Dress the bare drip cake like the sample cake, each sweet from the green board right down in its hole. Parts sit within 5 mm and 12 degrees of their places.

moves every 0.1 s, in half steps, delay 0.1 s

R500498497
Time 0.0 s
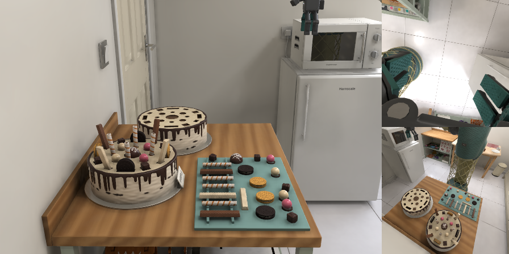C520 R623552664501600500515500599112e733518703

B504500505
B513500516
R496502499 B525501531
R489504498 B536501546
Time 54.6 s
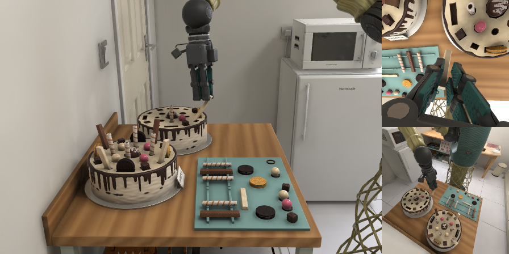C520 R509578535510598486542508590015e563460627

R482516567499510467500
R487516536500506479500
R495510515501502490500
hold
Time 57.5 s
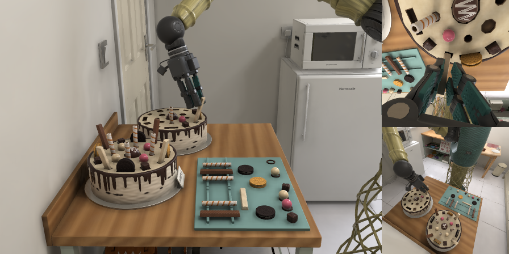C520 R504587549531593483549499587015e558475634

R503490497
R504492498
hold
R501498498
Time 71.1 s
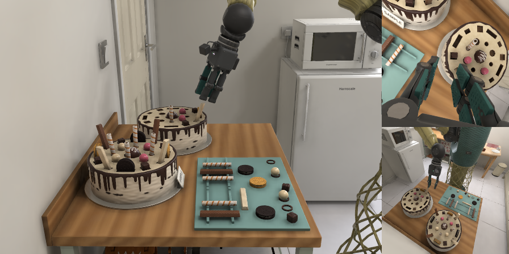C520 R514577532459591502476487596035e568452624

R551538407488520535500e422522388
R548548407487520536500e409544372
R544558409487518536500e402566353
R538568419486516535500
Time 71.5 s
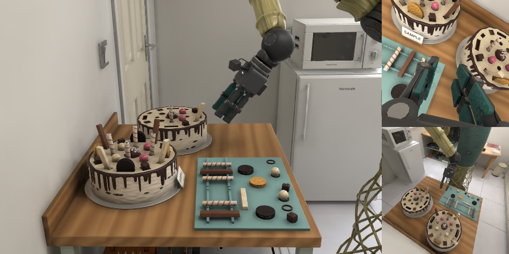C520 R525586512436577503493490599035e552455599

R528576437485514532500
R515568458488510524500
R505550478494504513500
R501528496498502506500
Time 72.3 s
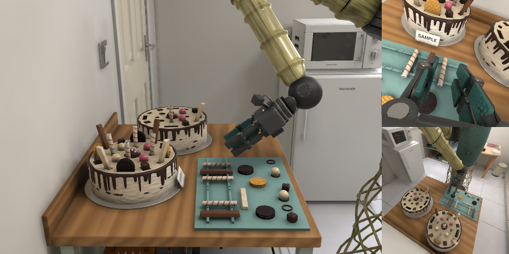C520 R530604500421562504504499600035e533477565

hold
hold
R500498503
hold
R500500500
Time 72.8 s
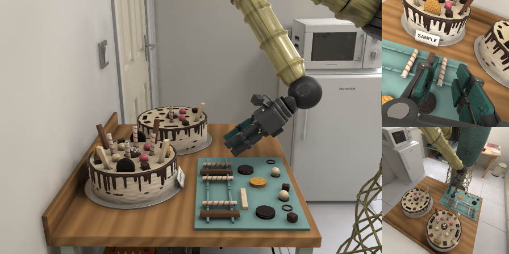C520 R530603500421562504504499600035e533477565

hold
hold
R494518500500500500482e492520503
R487536500
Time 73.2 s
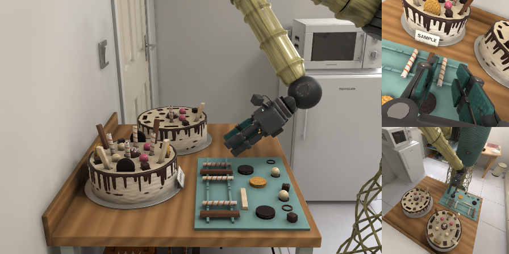C520 R529604500421562504504499600035e533477565

R483544501
R484542500
R493528499
R497514500500500500492
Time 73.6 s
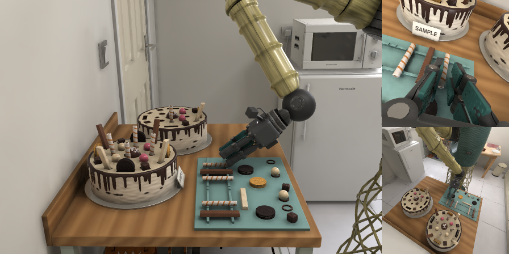C520 R526613500422562504504499600017e530485564

hold
R500498500
R500486500
R499468502500500500497
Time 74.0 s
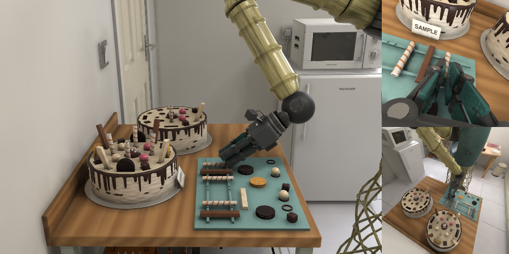C520 R526613500422562504504499600011e530486563

R496436507e520448541
R494412516501500496500
R487402531503498484500
R478400544506498471500e576394620
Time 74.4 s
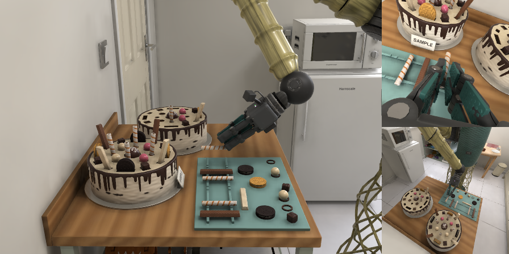C520 R525599503423564504504498600010e534475571

R473408559510496461500e590402638
R468418568511496454500e594418633
R463430571510496451500e586444621
R459442573509494450500e569472604
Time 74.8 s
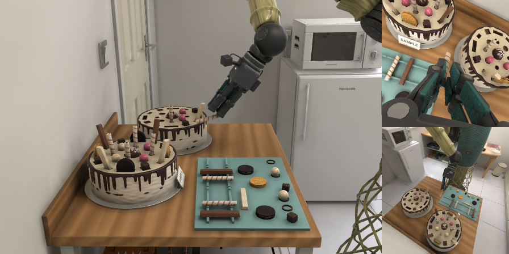C520 R518580516445583507499491600010e552454599

R458456577509494447500e548500591
R455464580509494447500e526524577
R454478584510492443500e505544562
R451488587508492438500
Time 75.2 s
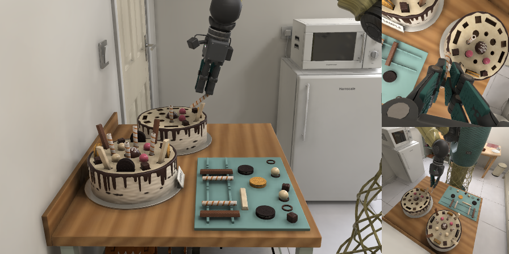C520 R509570533481598510490487599010e563453620

R450502586507492437500
R450516583507490437500
R453538573505490439500
R460556558506492444500
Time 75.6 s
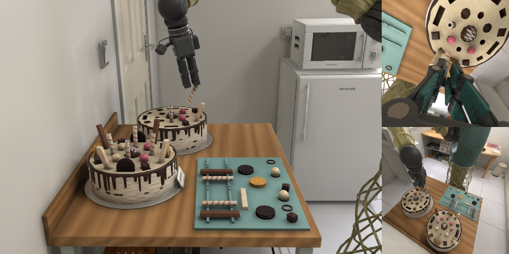C520 R499571551526596514477492597010e558466626

R472558539504496459500
R484546518503498479500
R495526506
hold
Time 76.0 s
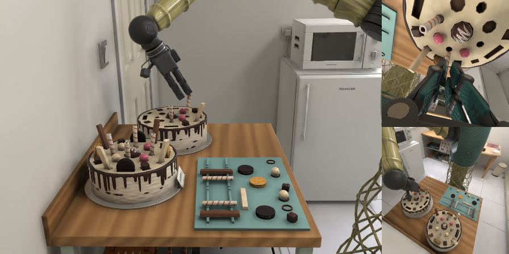C520 R493582558549586516473497596010e548478620

hold
R501500498
hold
hold
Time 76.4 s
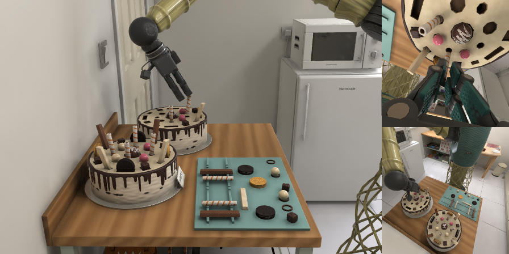C520 R493583558548586517473496596010e547479619

hold
hold
hold
R500506497
R500512497
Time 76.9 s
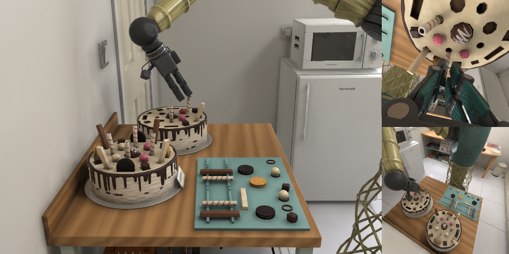C520 R493583558548586517473496596010e547479619

R500514497
R498516499
R498520499
R498522499
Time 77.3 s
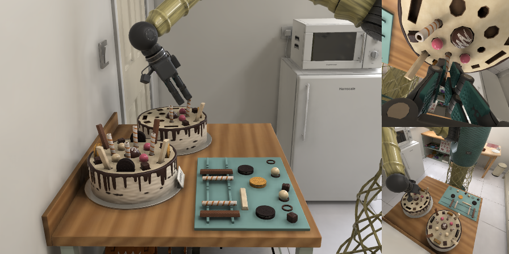C520 R493587558548586517473496596010e546480618

R498518499
R498514499
hold
hold
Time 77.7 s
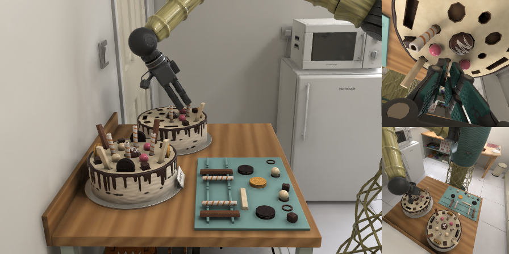C520 R493591558548586517473496596010e544482617

hold
R500500500499500502507
hold
hold
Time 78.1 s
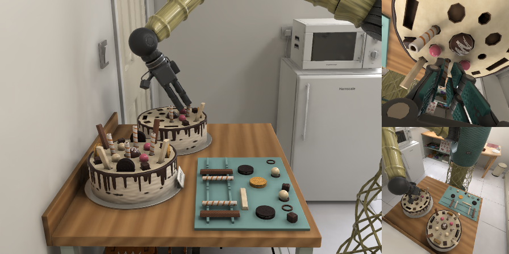C520 R493591558548586516473497596018e545482618

hold
R501492498e503490497
R504480498
R510466488503496497500
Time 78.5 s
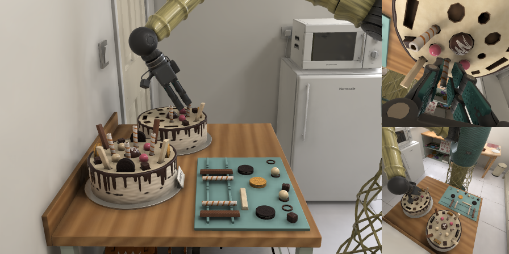C520 R493590558548586516473497596018e545482618

R518456473508490491500
R528458445512484486530
R538468416514482483500
R546482397516482482500e465486393
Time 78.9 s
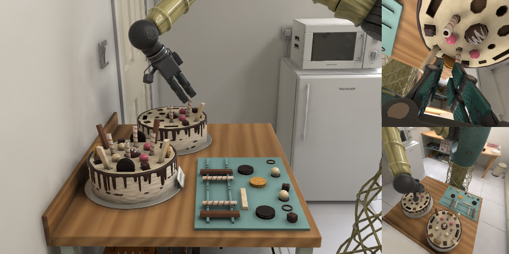C520 R497581550552582525464494593024e544477612

R548492391514482480500e464494388
R548498391513484479500e466506389
R547504393511486481500e470512390
R547510396511486481500e473520390
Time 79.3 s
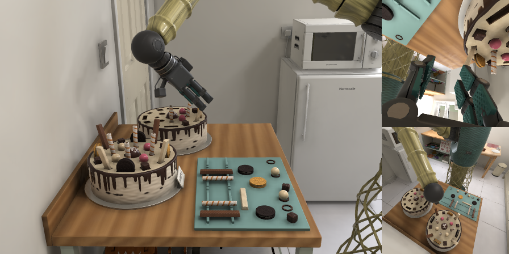C520 R507580527559570541452490587048e536476588

R549514394511486481500e476526390
R550518393510488479500e479534390
R550522395508488481500e483542391
R550530398510488479500e487550392
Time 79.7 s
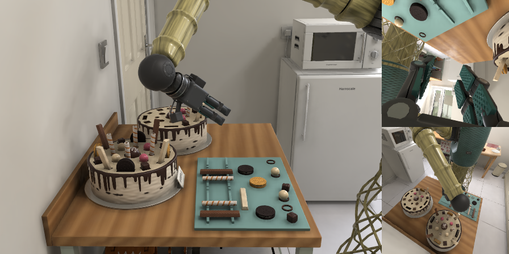C520 R518583503563557552441491580048e531481563

R551534401510490479500e490558392
R552542402510490479500e495566393
R554552409511490478500e501574395
R551560425508490478500e501582406
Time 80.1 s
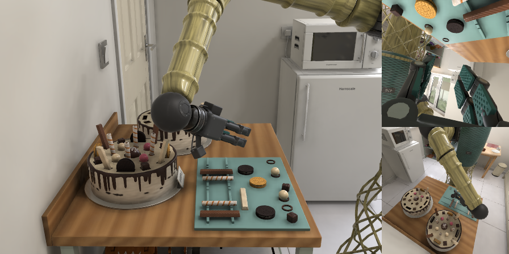C520 R529591482566543562433495574048e529494539

R544568446507492480500e504582422
R533562471506494487500e505564441
R519546490504498493500e503540471
R510524501
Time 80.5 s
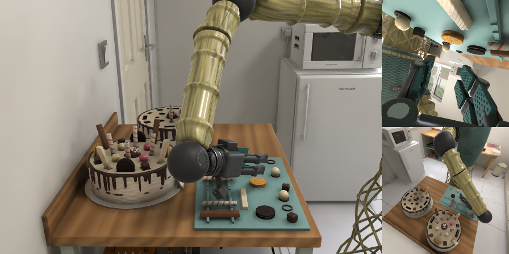C520 R537604471567530568429500570048e530510522

hold
hold
hold
hold
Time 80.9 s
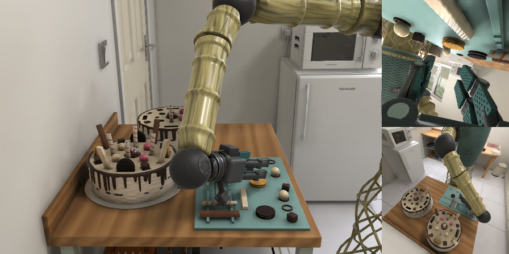C520 R538606472567530568429500571048e530513521

R500500500
hold
R499502502
hold
R500500500
hold
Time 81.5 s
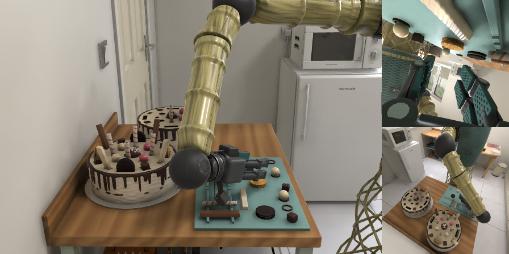C520 R538607472567530567429500571048e530513521

hold
R506514505
R514530512
R515540516
R514536515
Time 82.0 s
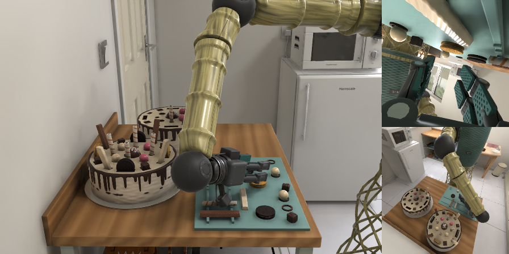C520 R539610473567530567429500571048e530515521

R511524509
R507512504
hold
R500500500
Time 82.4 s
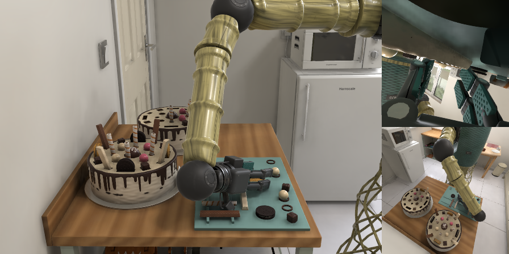C520 R541616475567530568429500571048e529518522

R500500500500500500493
R500500500
hold
R500500500500500500496
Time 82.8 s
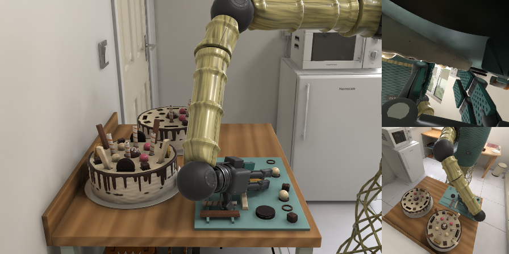C520 R541616475567530568429500571043e529518522

hold
hold
R500486500499500502500
R499470502498500506500e500466506
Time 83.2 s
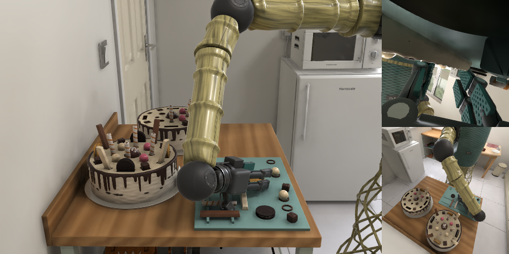C520 R541616475567530568429500571042e529518522

R490446512496502517500e502428520
R478428526493504526500e503398545
R459420544490506533500e504388569
R446424559489508538500e509386584
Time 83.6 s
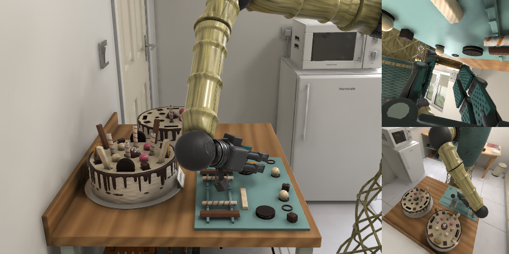C520 R538603479563542565431493572042e529504528

R439432569489510538500e514392591
R434438570489508538500e518404592
R432446573489508538500e521418595
R429452576488510535500e524430595
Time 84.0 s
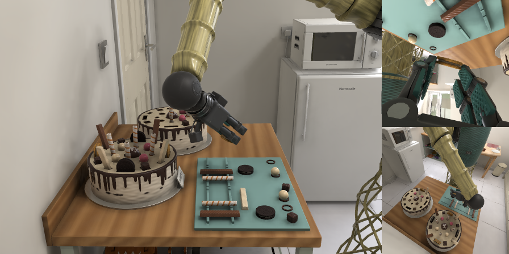C520 R524589494552565556440481577042e532481547

R429458579487512534500e529436596
R428464581487512534500e530444597
R428468581486512535500e530454597
R427470579486512535500e533462597
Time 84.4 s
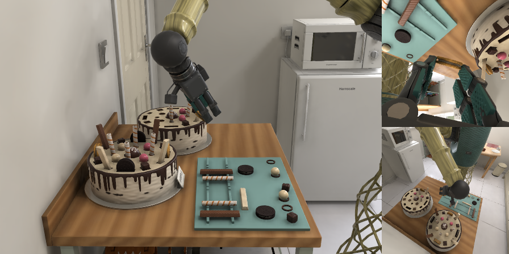C520 R509581512538581545453475585042e538467568

R427476579484514534500e533472597
R427482582484514531500e533480597
R426486584483514533500
R426494584483516533500
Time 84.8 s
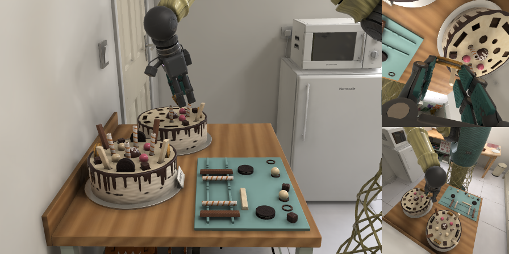C520 R492576530520593531469476592042e545461590

R428502583480516533500
R430512582478516531500e533514594
R432526579477518533500
R436542572477518533500
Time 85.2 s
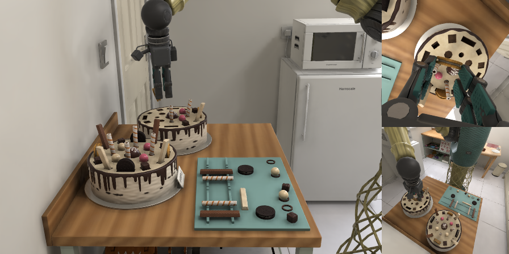C520 R477578548500599514486486598042e552462611

R452558556479516527500
R466568539482512521500
R483558520488508514500
R496538505
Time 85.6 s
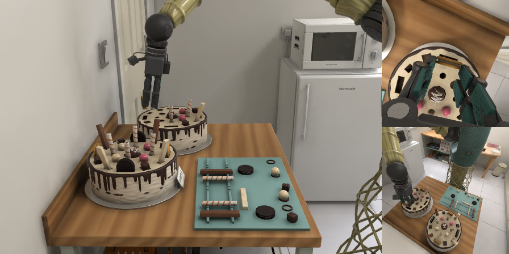C520 R467590559483599501498499600042e555471626

R500516497
R501504496
hold
hold
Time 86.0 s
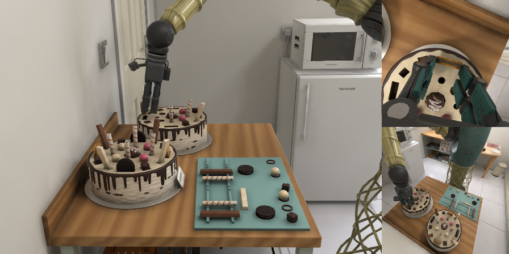C520 R467594559482598500499500600042e554473627

hold
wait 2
R503498497
hold
hold
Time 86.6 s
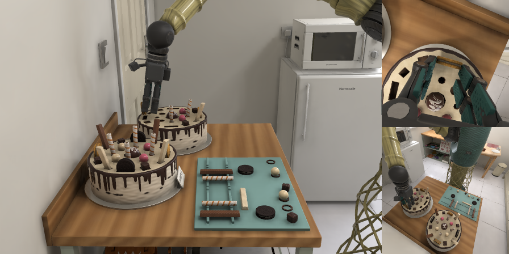C520 R467594559482598500499500600042e554473627

hold
R501504498500500503500
R501510498
R501514498
R500514500
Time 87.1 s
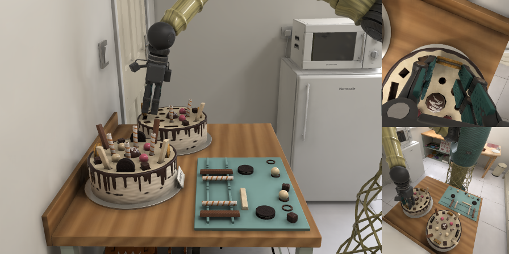C520 R467595559481598500499500600042e554473627

R500514500
R500512500
R501508498
R501504498
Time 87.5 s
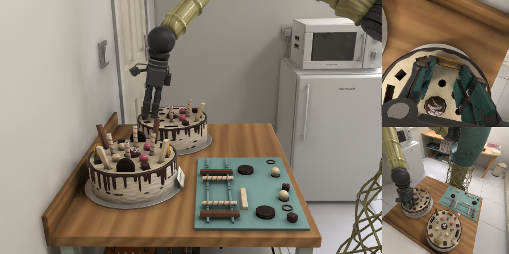C520 R467598559481598500499500600042e553475626

R501502498
hold
hold
R501498498502500501510
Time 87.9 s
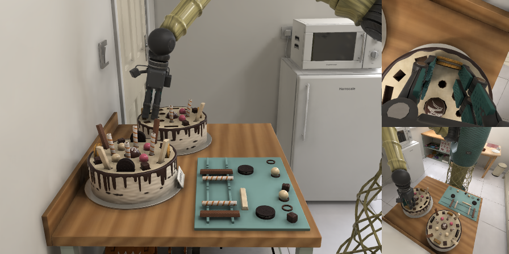C520 R467599559481598500499500600042e553475626

R501498498502500501507
R501500498500500500500
R500500500
R500496500e503494497
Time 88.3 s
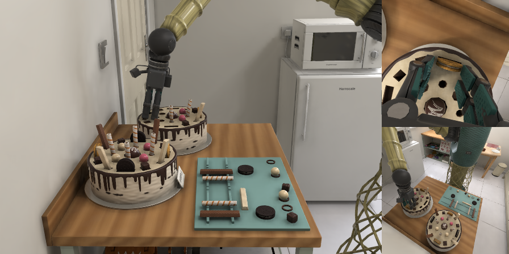C520 R467599559480598500499499600050e553475626

R500484500
R503466497
R512440489
R525420480500500497485
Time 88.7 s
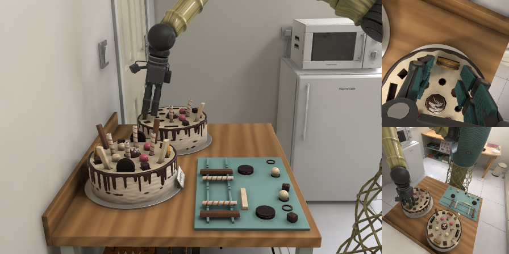C520 R467594559480598500499499600050e554473626

R549418461501500493500
R572432441499500492500
R584454427499502492500e515452479
R592472423501502490500
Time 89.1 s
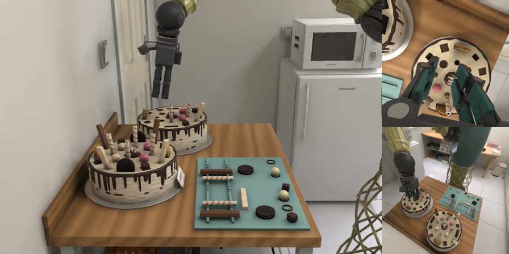C520 R479578549484599500499500600035e560465627

R597488420502500491500
R597498420501500493500
R597506420499500492500
R596512422499500492500e490474450
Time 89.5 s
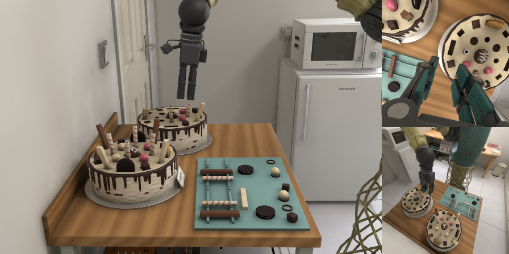C520 R499576532489599501500499600035e561456620

R596520422499500492500e487476441
R595524420498500493500e484480436
R595530420498500493500
R595536423499500492500
